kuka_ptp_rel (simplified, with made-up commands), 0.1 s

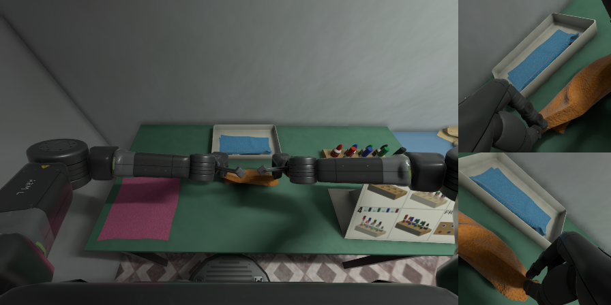R joints 73 49 -109 116 24 -62 90, 425 -177 82, 0 0 -100, 100 3 0, 0, tips 15 34 124, 18 49 125, 6 45 63, -10 43 56, -22 42 51. L joints 68 29 -101 109 25 -65 86, 427 22 85, 0 -7 -100, -97 22 -2, 0, tips 13 -41 121, 24 -42 123, 6 -53 123, -10 -43 56, -22 -42 51. Torso joints 392. Base. Head 0 52. Camera 68 -1 677, 61 0 -79, 0 -100 0

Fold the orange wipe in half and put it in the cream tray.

R: PTP_REL {A1 -1.06, A2 0.13, A3 -0.29, A4 0.48, A5 -1.55, A6 -0.34, A7 0.93}
L: PTP_REL {A1 -1.02, A2 0.05, A3 -0.31, A4 0.42, A5 -1.38, A6 -0.33, A7 0.69}
